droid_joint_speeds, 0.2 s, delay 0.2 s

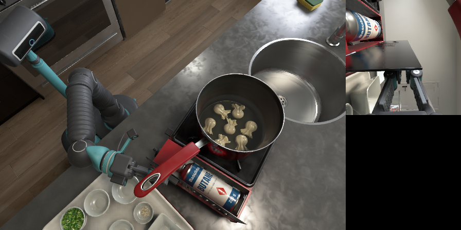R joints 115 7 67 78 55 21, -24 -611 1070, 46 -89 0, -1 0 100, 5. Torso joints 56. Camera -47 -698 1644, 27 31 -91, 70 -71 -3

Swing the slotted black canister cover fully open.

[0.03, 0.00, 0.11, 0.19, -0.03, 0.13, 1.00, 0.000]
